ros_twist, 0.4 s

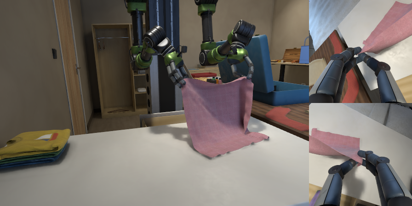R 520 -169 1036, 66 0 -75, 30 -92 26, 0, tips 0 -6 145, 12 2 146, -12 2 146. L 544 130 1037, 63 -5 -77, -62 -63 -46, 0, tips 0 3 145, 12 -6 148, -12 0 146. Base. Camera 1226 -517 1149, -92 30 -24, 32 95 -4

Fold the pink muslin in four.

right_twist: {linear: {x: 0.136, y: -0.012, z: 0.119}, angular: {x: -0.01, y: -0.11, z: 0.00}}
right_gripper: {position: 0.000}
right_thumb: {thumb_x: 0.000, thumb_y: 0.000, thumb_z: 0.000}
right_index: {index_x: 0.000, index_y: 0.000, index_z: 0.000}
right_middle: {middle_x: 0.000, middle_y: 0.000, middle_z: 0.000}
left_twist: {linear: {x: 0.136, y: -0.011, z: 0.119}, angular: {x: -0.13, y: -0.14, z: 0.13}}
left_gripper: {position: 0.000}
left_thumb: {thumb_x: 0.000, thumb_y: 0.000, thumb_z: 0.000}
left_index: {index_x: 0.000, index_y: 0.000, index_z: 0.000}
left_middle: {middle_x: 0.000, middle_y: 0.000, middle_z: 0.000}
cmd_vel: {linear: {x: 0.000, y: 0.000}, angular: {z: 0.000}}
